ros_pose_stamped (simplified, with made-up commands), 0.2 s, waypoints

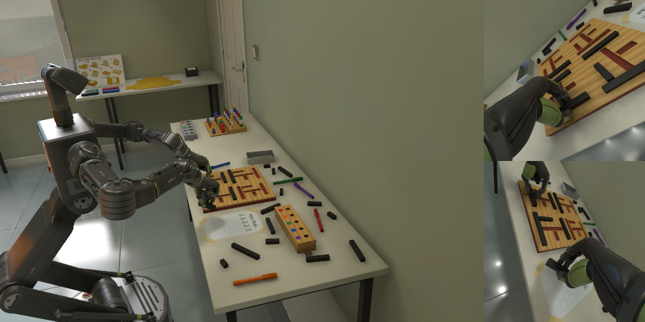R 396 -332 87, 2 0 -100, 90 44 2, 10, tips 15 33 124, 23 57 126, 5 57 126, -10 43 56, -22 42 51. L 506 -50 35, 1 -4 -100, -95 32 -2, 13, tips 16 -33 124, 25 -61 126, 7 -60 125, -10 -43 56, -22 -42 51. Base. Camera -96 -1502 832, 44 79 -42, 85 -52 -7
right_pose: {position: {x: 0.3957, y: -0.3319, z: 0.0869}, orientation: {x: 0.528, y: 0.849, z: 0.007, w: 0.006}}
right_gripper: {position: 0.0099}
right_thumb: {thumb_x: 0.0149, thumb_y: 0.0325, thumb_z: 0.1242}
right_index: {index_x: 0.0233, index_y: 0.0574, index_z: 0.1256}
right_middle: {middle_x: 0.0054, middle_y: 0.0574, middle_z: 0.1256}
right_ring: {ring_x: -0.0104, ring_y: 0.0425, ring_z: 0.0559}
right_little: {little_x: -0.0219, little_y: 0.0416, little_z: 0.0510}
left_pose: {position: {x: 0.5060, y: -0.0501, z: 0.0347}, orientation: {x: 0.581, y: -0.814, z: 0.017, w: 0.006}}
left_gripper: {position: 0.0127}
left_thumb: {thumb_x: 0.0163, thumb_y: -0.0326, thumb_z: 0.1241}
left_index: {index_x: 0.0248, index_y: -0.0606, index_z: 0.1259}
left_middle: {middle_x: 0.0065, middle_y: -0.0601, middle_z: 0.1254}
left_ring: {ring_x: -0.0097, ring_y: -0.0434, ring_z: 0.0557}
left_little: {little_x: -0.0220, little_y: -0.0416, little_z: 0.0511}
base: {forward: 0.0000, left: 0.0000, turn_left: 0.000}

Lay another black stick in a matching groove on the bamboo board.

right_pose: {position: {x: 0.4222, y: -0.2878, z: 0.0866}, orientation: {x: 0.471, y: 0.882, z: 0.018, w: 0.016}}
right_gripper: {position: 0.0000}
right_thumb: {thumb_x: 0.0174, thumb_y: 0.0501, thumb_z: 0.1180}
right_index: {index_x: 0.0219, index_y: 0.0482, index_z: 0.1226}
right_middle: {middle_x: 0.0053, middle_y: 0.0491, middle_z: 0.1214}
right_ring: {ring_x: -0.0107, ring_y: 0.0428, ring_z: 0.0555}
right_little: {little_x: -0.0211, little_y: 0.0406, little_z: 0.0520}
left_pose: {position: {x: 0.5061, y: -0.0500, z: 0.0375}, orientation: {x: 0.581, y: -0.814, z: 0.015, w: 0.001}}
left_gripper: {position: 0.0212}
left_thumb: {thumb_x: 0.0162, thumb_y: -0.0281, thumb_z: 0.1242}
left_index: {index_x: 0.0247, index_y: -0.0647, index_z: 0.1259}
left_middle: {middle_x: 0.0066, middle_y: -0.0642, middle_z: 0.1254}
left_ring: {ring_x: -0.0098, ring_y: -0.0437, ring_z: 0.0555}
left_little: {little_x: -0.0213, little_y: -0.0408, little_z: 0.0519}
base: {forward: -0.0007, left: -0.0005, turn_left: 0.000}
